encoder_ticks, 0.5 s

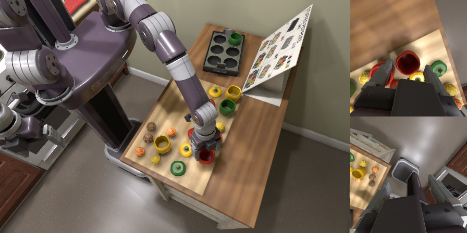R joints 61 -16 26 137 0 32 -13, 158 -362 316, 1 -1 -100, -74 -67 0, 94. L joints -28 74 9 49 3 37 -10, 575 -89 100, 16 -12 -98, -59 -81 0, 80. Torso joints 883. Base. Camera 628 -365 846, -27 42 -86, 89 45 -6
2741,1871,2343,3607,2051,2413,1898,94,1734,2890,2151,2602,2083,2465,1929,80,883,0,0,2048

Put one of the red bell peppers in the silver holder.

2740,1872,2343,3606,2051,2413,1899,94,1734,2956,2140,2554,2082,2460,1929,68,883,0,0,2048
